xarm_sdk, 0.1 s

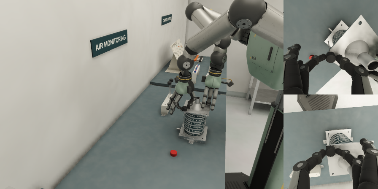R 339 -32 191, 8 3 -100, 39 92 6, 22, tips 0 -21 144, 23 78 145, 0 19 147, -23 78 145. L 482 24 192, -8 -3 -100, -97 -22 8, 23, tips 0 22 145, 23 -80 145, 0 -19 146, -23 -80 144. Base. Camera 721 896 681, -2 -90 -43, -100 3 -1
right.set_servo_cartesian([339.3, -32.3, 191.2, 176.5, 3.3, 156.8])
right.set_gripper_position(148)
right.move_thumb(0.0, -20.6, 144.3)
right.move_index(23.0, 77.9, 145.0)
right.move_middle(0.0, 19.2, 147.2)
right.move_ring(-23.0, 78.0, 144.9)
left.set_servo_cartesian([482.4, 24.3, 191.5, 175.1, -0.8, -77.4])
left.set_gripper_position(153)
left.move_thumb(0.0, 21.5, 145.0)
left.move_index(23.0, -79.9, 144.5)
left.move_middle(0.0, -18.8, 146.5)
left.move_ring(-23.0, -80.0, 144.5)
base.move(0.0, 0.0, 0.0)

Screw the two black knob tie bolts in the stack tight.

right.set_servo_cartesian([339.5, -33.0, 191.2, 177.7, 4.3, 173.1])
right.set_gripper_position(149)
right.move_thumb(0.0, -20.8, 144.1)
right.move_index(23.0, 78.6, 144.6)
right.move_middle(0.0, 20.1, 147.2)
right.move_ring(-23.0, 78.7, 144.5)
left.set_servo_cartesian([482.7, 22.5, 191.7, 174.7, 0.5, -61.0])
left.set_gripper_position(145)
left.move_thumb(0.0, 21.0, 144.8)
left.move_index(23.0, -80.1, 144.7)
left.move_middle(0.0, -18.8, 145.7)
left.move_ring(-23.0, -80.1, 144.7)
